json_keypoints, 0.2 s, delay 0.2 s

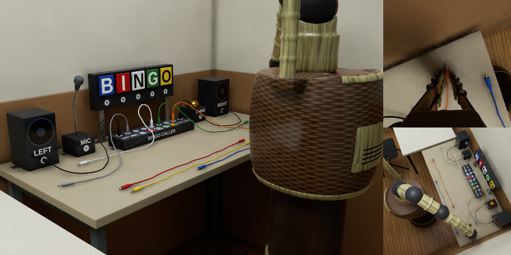R 511 -477 801, -1 -5 -100, -98 21 0, 20. Base. Camera -696 1089 1308, 73 -62 -27, -65 -76 0
{"arm": {"points": [512.4, -471.0, 920.4, 530.9, -481.2, 800.6, 491.8, -472.7, 800.5]}, "base": [0.0, 0.0, 0.000]}

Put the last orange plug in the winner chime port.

{"arm": {"points": [511.4, -470.3, 913.9, 519.7, -478.3, 794.0, 500.0, -473.9, 794.0]}}
